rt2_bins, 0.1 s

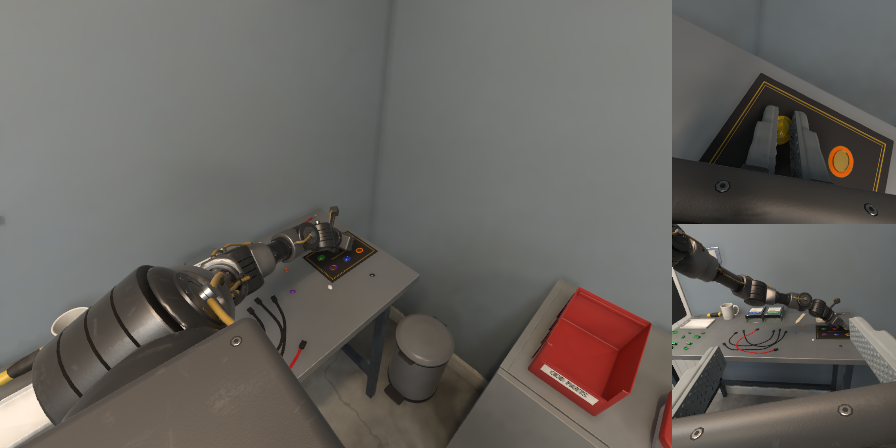R 482 -114 413, -20 98 -7, 97 21 15, 110. L 640 667 20, 74 28 -61, 36 -93 0, 12. Camera 105 67 710, 50 61 -61, 78 -63 0

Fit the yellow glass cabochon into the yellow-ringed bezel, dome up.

0 128 128 128 128 128 128 0 128 128 128 128 128 128 229
